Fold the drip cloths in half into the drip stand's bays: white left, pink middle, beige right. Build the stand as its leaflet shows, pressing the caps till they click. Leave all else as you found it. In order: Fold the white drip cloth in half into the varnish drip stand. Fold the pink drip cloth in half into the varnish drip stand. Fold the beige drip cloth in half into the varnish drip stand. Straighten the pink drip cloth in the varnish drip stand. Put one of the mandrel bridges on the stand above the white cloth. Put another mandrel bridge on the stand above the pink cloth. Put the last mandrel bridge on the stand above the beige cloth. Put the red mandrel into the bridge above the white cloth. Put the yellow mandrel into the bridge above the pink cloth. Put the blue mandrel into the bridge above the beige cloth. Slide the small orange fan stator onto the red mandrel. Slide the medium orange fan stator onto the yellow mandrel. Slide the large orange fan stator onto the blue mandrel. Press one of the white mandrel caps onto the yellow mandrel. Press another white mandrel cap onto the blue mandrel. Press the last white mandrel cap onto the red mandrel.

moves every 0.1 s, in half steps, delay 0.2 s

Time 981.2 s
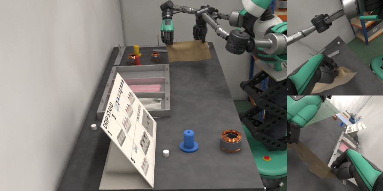C527 R526670744501600499496499400000t515540624i521551626m503549625r487547622l472548609e590647813 L573670741500600499494499400000t518452621i522439626m504443625r487448622l472445609e599638641

hold
Li501523491
hold
hold
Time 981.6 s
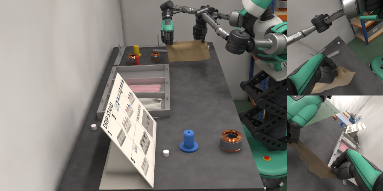C527 R526670745501600499496499400000t515540624i521551626m503549625r487547622l472548609e590647813 L573670741500600499494499400000t515452621i518438626m503444625r487448622l472446609e599638641

hold
hold
hold
hold
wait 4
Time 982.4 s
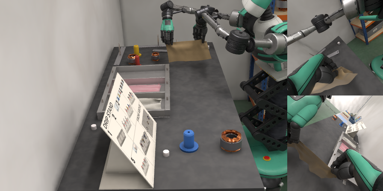C527 R526670744501600499496499400000t515540624i521551626m503549625r487547622l472548609e590647813 L573670741500600499494499400000t516452621i519438626m503444625r487448622l472446609e599638641

hold
hold
hold
hold
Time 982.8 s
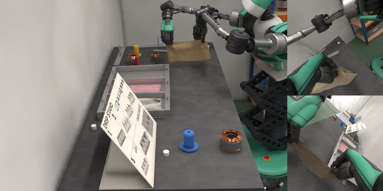C527 R526670744501600499496499400000t515540624i521551626m503549625r487547622l472548609e590647813 L573670741500600499494499400000t516452621i519438626m503444625r487448622l472446609e599638641

hold
hold
hold
hold
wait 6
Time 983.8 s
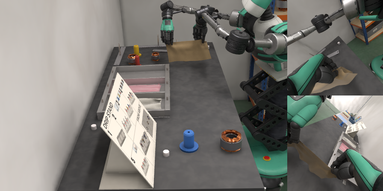C527 R526670744501600499496499400000t515540624i521551626m503549625r487547622l472548609e590647813 L573670741500600499494499400000t516452621i519438626m503444625r487448622l472446609e599638641

hold
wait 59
R500498500 L500498500
R495490503500500502500 L495492503
R489480507501500504500 L489484507
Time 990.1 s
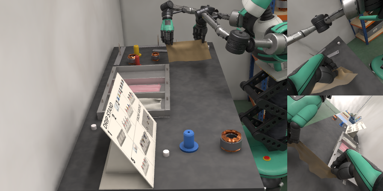C527 R526670744501600499496499400000t515540624i521551626m503549625r487547622l472548609e590647813 L573670741500600499494499400000t516452621i519438626m503444625r487448622l472446609e599638641

R483468513501500506500e498480492 L483476513502498500500
R478462518501500506500e495476487 L475470517
R474462521500500508500e495480489 L471470522502500501500
R471468524500502508500 L467474525
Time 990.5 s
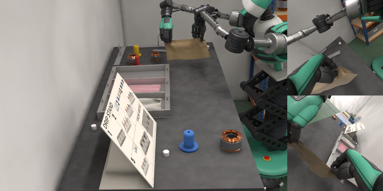C527 R523666746498600500496500400000t515540624i521551626m503549625r487547622l472548609e589645812 L571667743500600499494499400000t516452621i519438626m503444625r487448622l472446609e598637644

R466474529502500508500 L464482530
R465480532502500508500 L463488532
R465486534500500508500 L463494534
R464488536500500508500 L464494536e501484553
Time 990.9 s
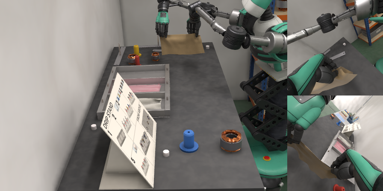C527 R516658752492600500496500400000t515540624i521551626m503549625r487547622l472548609e587641808 L563661749500600500494500400000t516451621i519438626m503444625r487448622l472446609e596635656

R464490538501500506500 L464496538e506476556
R466492538501500506500 L464494538e510474562
R467494539501500506500 L466496538e509484568
R469496539501500506500 L468498537e512494569
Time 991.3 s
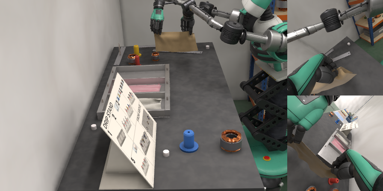C527 R509657759488599501495500400000t515540624i521551626m503549625r487547622l472548609e586639805 L556661756500600500494500400000t516451621i519438626m503444625r487448622l472446609e596632665

R473496532 L473500532
R481498523501500504500 L481498523
L491498513
R499498502
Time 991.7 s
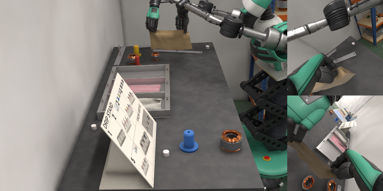C527 R502656767485599501495500400000t515540624i521551626m503549625r487547622l472548609e584636799 L549660764500600500494500400000t516451621i519438626m503444625r487448622l472446609e599630680

hold
hold
hold
hold
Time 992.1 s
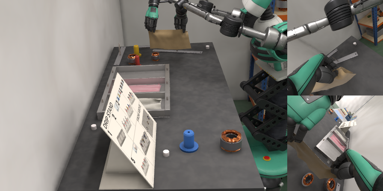C527 R501656768483599501496500400000t515540624i521551626m503549625r487547622l472548609e584635798 L548660765500600500494500400000t516451621i519438626m503444625r487448622l472446609e600631684

hold
hold
B501500500
B504502500
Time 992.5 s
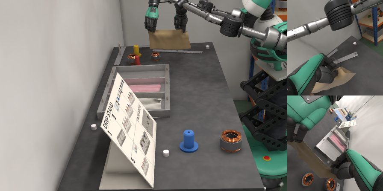C527 R501656768483599501495500400000t515540624i521551626m503549625r487547622l472548609e584635798 L547660765500600500494500400000t516451621i519438626m503444625r487448622l472446609e600631684

B509505500
B515508499
B519510499
L497502497 B523511499
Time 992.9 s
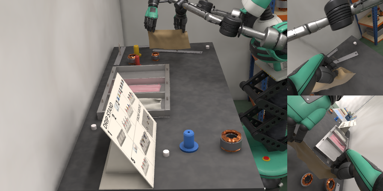C527 R499655768483599501495500400000t515540624i521551626m503549625r487547622l472548609e582635797 L546660764500600500494500400000t516451621i519438626m503444625r487448622l472446609e598631682

B527513499
B530515499
B532516499
B533517499
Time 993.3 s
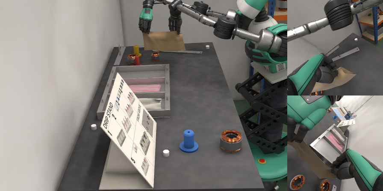C527 R489655761483599501495500400000t515540624i521551626m503549625r487547622l472548609e570635789 L536660757500600500494500400000t516451621i519438626m503444625r487448622l472446609e586631674

B534518498
B535517498
B534517498
B532516499
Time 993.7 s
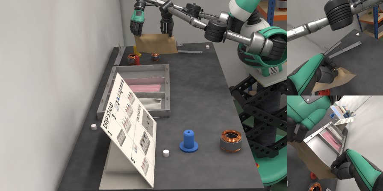C527 R476656752483599501495500400000t515540624i521551626m503549625r487547622l472548609e557635780 L523660748500600500493500400000t516451621i519438626m503444625r487448622l472446609e572631665

B530515499
B528514499
B525513499
B520510499
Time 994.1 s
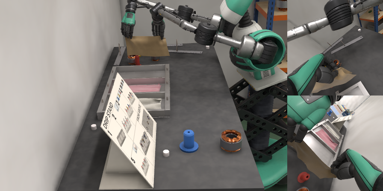C527 R465656745483599501494500400000t515540624i521551626m503549625r487547622l472548609e548635773 L511660741500600500493500400000t516451621i519438626m503444625r487448622l472446609e563631659

B515508499
B511505500
B506503500
hold
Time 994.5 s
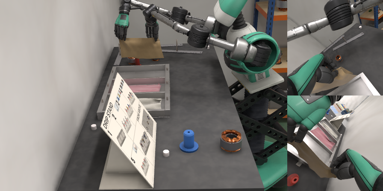C527 R456656739484599501494500400000t515540624i521551626m503549625r487547622l472548609e539635767 L503660735500600500493500400000t516451621i519438626m503444625r487448622l472446609e554631653

hold
hold
hold
hold
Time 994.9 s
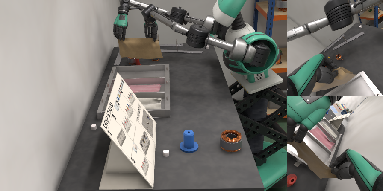C527 R455655739483599501494500400000t515540624i521551626m503549625r487547622l472548609e539635767 L502660735500600500493500400000t516451621i519438626m503444625r487448622l472446609e553631652

hold
hold
hold
hold
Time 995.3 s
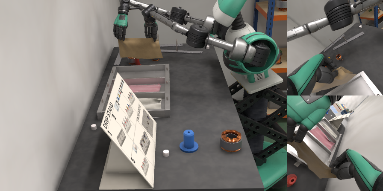C527 R455656739483599501494500400000t515540624i521551626m503549625r487547622l472548609e539635767 L502660735500600500493500400000t516451621i519438626m503444625r487448622l472446609e553631652

hold
hold
hold
hold
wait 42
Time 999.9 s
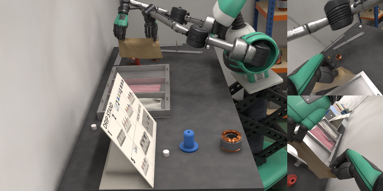C527 R455656739483599501494500400000t515540624i521551626m503549625r487547622l472548609e539635767 L502660735500600500493500400000t516451621i519438626m503444625r487448622l472446609e553631652

hold
hold
hold
hold
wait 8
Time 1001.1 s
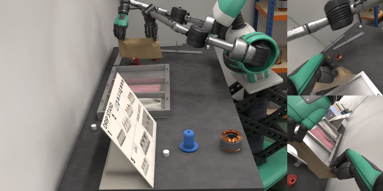C527 R455656739483599501494500400000t515540624i521551626m503549625r487547622l472548609e539635767 L502660735500600500493500400000t516451621i519438626m503444625r487448622l472446609e553631652

hold
hold
hold
hold
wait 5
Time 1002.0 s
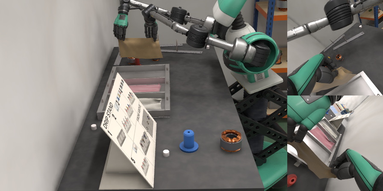C527 R455656739483599501494500400000t515540624i521551626m503549625r487547622l472548609e539635767 L502660735500600500493500400000t516451621i519438626m503444625r487448622l472446609e553631652

hold
hold
hold
hold
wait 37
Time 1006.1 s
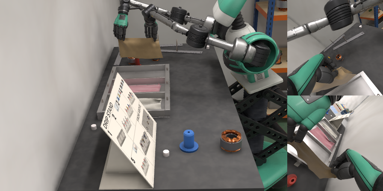C527 R455656739483599501494500400000t515540624i521551626m503549625r487547622l472548609e539635767 L502660735500600500493500400000t516451621i519438626m503444625r487448622l472446609e553631652

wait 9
R500504500 L500504502
R499510502 L499510504
R497520503 L496518507
R497526503 L494524510500498500500
R497528503500498502500 L496528509
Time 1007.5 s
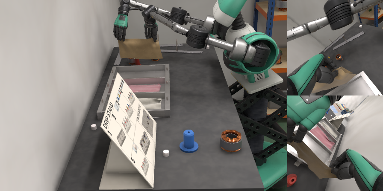C527 R455657739483599501494500400000t515540624i521551626m503549625r487547622l472548609e539636767 L502662735500600500493500400000t516451621i519438626m503444625r487448622l472446609e553631653

R499528502 L498528507
R500528502 L499526504
R500528502 L500526502
R500528500498500500500 L500528502
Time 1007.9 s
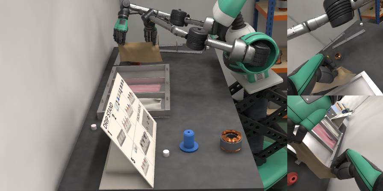C527 R454664740483598501495501400000t515540624i521551626m503549625r487547622l472548609e539640770 L501668737500600500493500400000t516451621i519438626m503444625r487448622l472446609e552635654

R500528498 L500528500
R501528498 L501526498
R500524494 L500524492
R500516485 L500516484
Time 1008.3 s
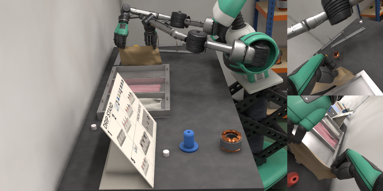C527 R454670739482598501495500400000t515540624i521551626m503549625r487547622l472548609e540643772 L501674737500600500493500400000t516451621i519438626m503444625r487448622l472446609e552637653

R498510476 L498508476
R498506469 L499504471e494494467
R498506469 L499504471
R499506473 L499506473
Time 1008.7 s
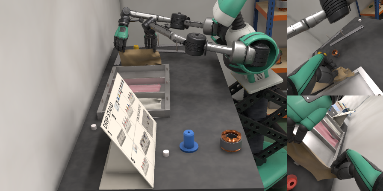C527 R454674735482598501495500400000t515540624i521551626m503549625r487547622l472548609e539646772 L501677733500600500493500400000t516451621i519438626m503444625r487448622l472446609e550639646

R499508473498500500500 L500508475
R499508471 L499506473
R499508471496500501500 L497506474
R499506471e497502495 L498506476
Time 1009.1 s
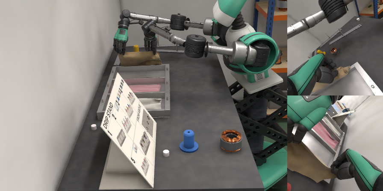C527 R454676729483598500495499400000t515540624i521551626m503549625r487547622l472548609e539647771 L500679727500600500494500400000t516451621i519438626m503444625r487448622l472446609e548639639

R497508474496500501500e494498493 L500506477
R497510474 L500508475
R500512475496500499500 L500512477
R500514475 L498512478
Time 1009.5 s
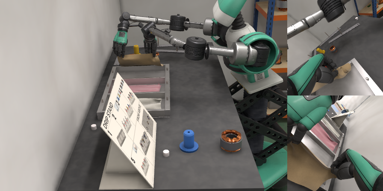C527 R453677724482598498495497400000t515540624i521551626m503549625r487547622l472548609e538647770 L500680723500600500493500400000t516451621i519438626m503444625r487448622l472446609e548640635

R498516476496500501500 L499512480
R498516478496500501500 L499514480
R498516478496500501500 L499516480
R498518478496500501500 L499516480
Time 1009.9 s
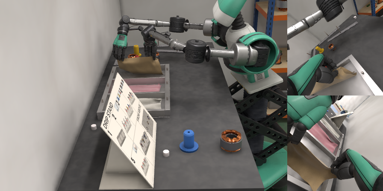C527 R453681718482598495495494400000t515540624i521551626m503549625r487547622l472548609e537649768 L500683718500600500493500400000t516451621i519438626m503444625r487448622l472446609e548642630

R499520480494500501500 L499516482
R499520482494500501500 L499518482e502502483
R499522482496500499500 L500518484
R499520482496500499500 L500516484
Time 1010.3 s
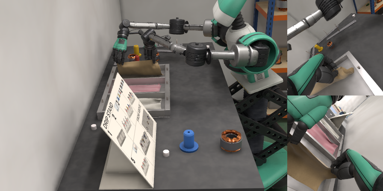C527 R452685713482598492495491401000t515540624i521551626m503549625r487547622l472548609e537652768 L499687714500600500493500400000t516451621i519438626m503444625r487448622l472446609e548644626

R499522482494500501500 L500520484
R498522484494500501500 L498522484
R498522486496500501500 L498522484
R500524484496500501500 L500522485
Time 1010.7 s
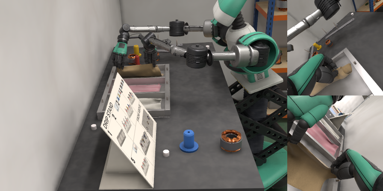C527 R452690709482598488495487401000t515540624i521551626m503549625r487547622l472548609e537656766 L499692710500600500494500400000t516451621i519438626m503444625r487448622l472446609e548646622

R500524484496500501500 L500522485
R500522485496500499500 L500524485
R498522486496500499500 L500524485
R498522486 L498524486
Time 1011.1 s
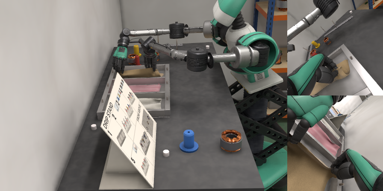C527 R452695706482597485495484401000t515540624i521551626m503549625r487547622l472548609e537659765 L499697706500600500493500400000t516451621i519438626m503444625r487448622l472446609e548648619

R499522488 L498524486
R500516492 L501520489
R500510494 L500514494e500500494
L501508498
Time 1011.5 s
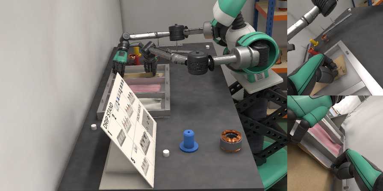C527 R452700703482597484495483402000t515540624i521551626m503549625r487547622l472548609e536661764 L499702704500600500493500400000t516451621i519438626m503444625r487448622l472446609e548651617

hold
R500498500
hold
hold
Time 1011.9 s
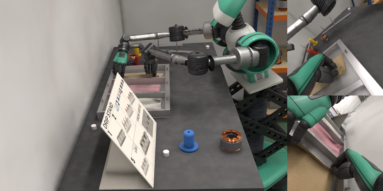C527 R452701703482597484495483402000t515540624i521551626m503549625r487547622l472548609e536662763 L499703703500600500493500400000t516451621i519438626m503444625r487448622l472446609e548651616

L500500500
hold
R500498500 L500498498504498499500
L500496498508498500500
R501496498502498501500 L501494496515500500500
R501494496 L501494496518500499500
R501494496504500499500 L500494494520500499500
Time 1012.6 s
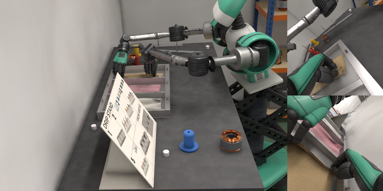C527 R452701703482597484495483402000t515540624i521551626m503549625r487547622l472548609e536662763 L499703703500600504494504400000t516451621i519438626m503444625r487448622l472446609e549652615

R501496496504500499500 L500496494522500498500
R501498496504500499500 L500496494522500498500
R501498498504500499500e497488495 L500498494520500499500
R500498498504500499500 L501498496520500499500
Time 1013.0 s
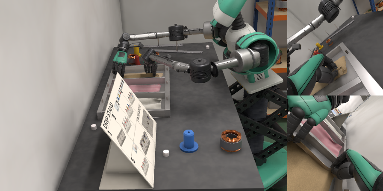C527 R452700702482597487496486401000t515540624i521551626m503549625r487547622l472548609e536661762 L499702703501598520494520402000t516451621i519438626m503444625r487448622l472446609e550657610

R500496498504500501500 L501500496520500499500
R501498496 L500502494520500499500
R501498496504500501500 L499500494520500499500
R499500496 L499500496518500497500
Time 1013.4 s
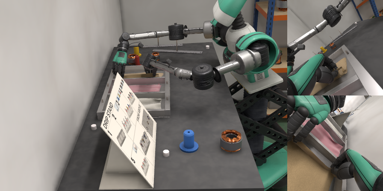C527 R452699701482598490496489401000t515540624i521551626m503549625r487547622l472548609e535658761 L499701702502593536495536407000t516451621i519438626m503444625r487448622l472446609e553665605

L501500496512500499500
hold
R502498500 L500498500502500500500
hold
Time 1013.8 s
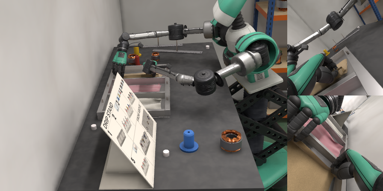C527 R452699701482598491496490401000t515540624i521551626m503549625r487547622l472548609e535658760 L498701701502589545495545411000t516451621i519438626m503444625r487448622l472446609e555669603

hold
hold
R500498502 L501500504
R501498506 L501500506
R501498510502500500500 L502500510e497492503
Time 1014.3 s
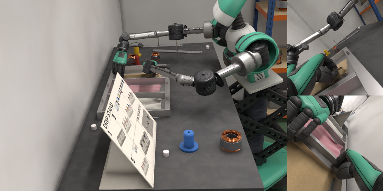C527 R452699701482598491496490401000t515540624i521551626m503549625r487547622l472548609e535658761 L498701702503589545495545411000t516451621i519438626m503444625r487448622l472446609e555669604

R501498512 L503498514
R501498512 L502496514
R503498512 L502498514
R502498514502500500500 L502498514
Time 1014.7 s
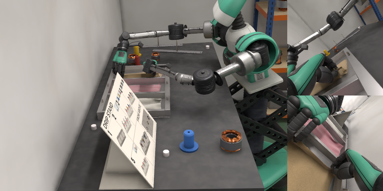C527 R452699703482598492496491400000t515540624i521551626m503549625r487547622l472548609e535658762 L499701704503589545495545411000t516451621i519438626m503444625r487448622l472446609e554668605

R502498514 L502498514
R501498512 L502498514500500502500
R501498512502500500500 L502498514
R503498512 L502498514
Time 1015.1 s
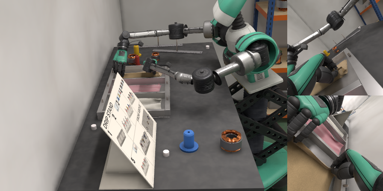C527 R452699706483598493496492400000t515540624i521551626m503549625r487547622l472548609e536658763 L499701707502589545495545411000t516451621i519438626m503444625r487448622l472446609e553668607

R502500510502500500500 L501500512
R501500504 L501502504498500500500
R499502496 L501502496
R499502490498500500500 L501502489496500501500
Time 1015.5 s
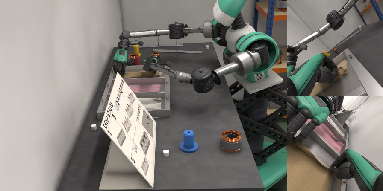C527 R452699708483598494496493400000t515540624i521551626m503549625r487547622l472548609e536658764 L499701710502589545495545411000t516451621i519438626m503444625r487448622l472446609e553668608

R499502490 L501504487
R499502490496500501500 L499504488496500501500
R499502490 L499504488496500499500
R501502489496500499500 L499504488494500500500
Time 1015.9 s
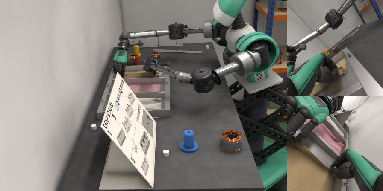C527 R452700706483598493496492400000t515540624i521551626m503549625r487547622l472548609e536658763 L499702707501591542494542410000t516451621i519438626m503444625r487448622l472446609e553668607

R499500490 L499504488494500500500
R499502490496500501500 L501504489494500501500
R499500490 L501506489494500501500
R500502494498500500500 L500504492494500500500
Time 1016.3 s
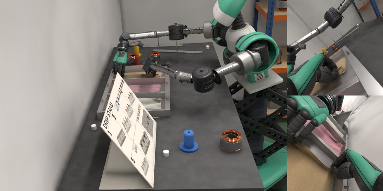C527 R452700703483598490496489401000t515540624i521551626m503549625r487547622l472548609e536659762 L499703704501592539495539408000t516451621i519438626m503444625r487448622l472446609e553667606

R501500496 L500502494
R500500498
L500502498
hold
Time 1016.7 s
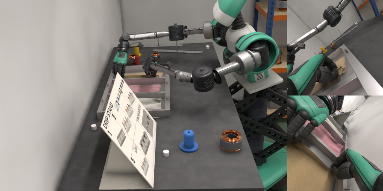C527 R452701702483598489496488401000t515540624i521551626m503549625r487547622l472548609e535660762 L499704703502593536495536407000t516451621i519438626m503444625r487448622l472446609e553666606

hold
hold
R502498500498500500500 L502498500498502500500
Ri497480490l500501500 L502498500496502501500
R500498500498500500500t503527487i498486493m501495496r500503500l500503500 L500498500494500501500t502484492i501519493m501506497r500499500l500499500
